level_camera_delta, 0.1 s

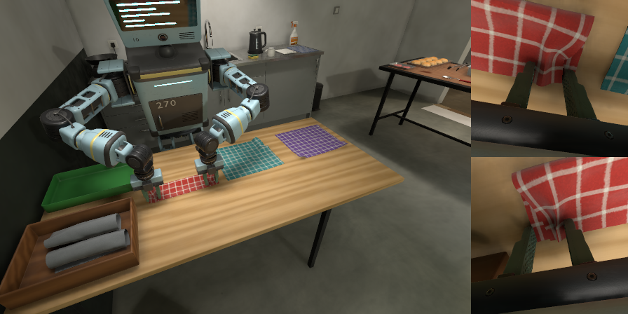R -362 661 650, -3 100 4, 94 1 34, 36. L -132 662 739, -2 100 6, 94 0 35, 36. Base. Camera 681, -2 59 81, 100 4 0

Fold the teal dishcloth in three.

R500491500500500500500 L500492500500500500500
